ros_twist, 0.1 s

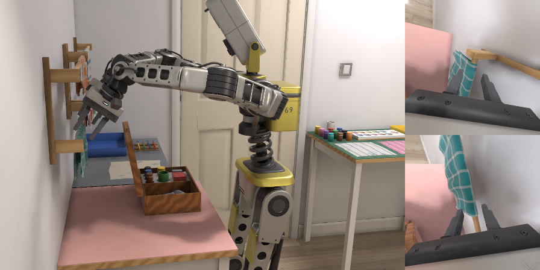R 623 41 393, 58 18 -80, 81 -1 59, 42. L 626 233 392, 58 -4 -81, 81 -1 58, 42. Base. Camera 572 1535 716, -22 -94 -25, -98 22 2

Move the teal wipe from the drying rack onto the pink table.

right_twist: {linear: {x: 0.044, y: 0.005, z: -0.036}, angular: {x: -0.07, y: 0.33, z: -0.01}}
right_gripper: {position: 0.042}
left_twist: {linear: {x: 0.039, y: -0.008, z: -0.036}, angular: {x: 0.06, y: 0.30, z: -0.04}}
left_gripper: {position: 0.042}
cmd_vel: {linear: {x: 0.000, y: 0.000}, angular: {z: 0.00}}
